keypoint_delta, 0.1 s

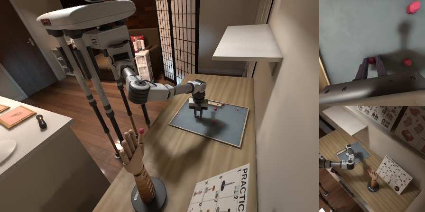R 166 657 724, 1 100 0, 96 -1 -29, 22. Base. Camera 680, -8 60 80, 99 14 0

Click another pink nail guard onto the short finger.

R500500500521499493479500506 B500500500
